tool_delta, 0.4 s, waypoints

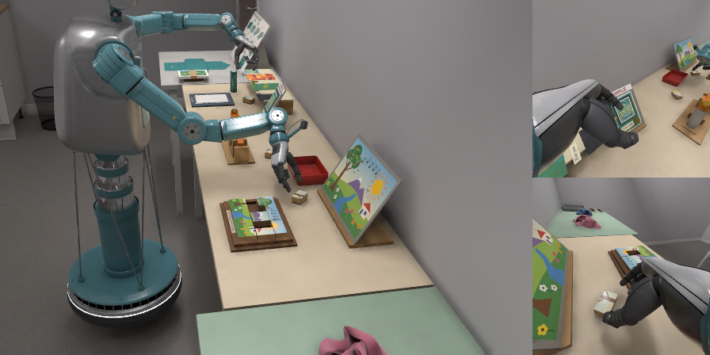R 110 784 1446, 50 82 -29, -50 0 -87, 41, tips 15 9 124, 15 85 126, 6 43 74. L -66 611 2134, -8 82 -57, -99 0 15, 35, tips 15 -12 124, 15 -81 125, 6 -43 74. Base. Camera 842, 1 47 88, 100 -3 0

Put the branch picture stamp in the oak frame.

R500499531501499501494t500505500i500496500m500500500 L500500500500500500499t500500500i500500500m500500500 B500500500
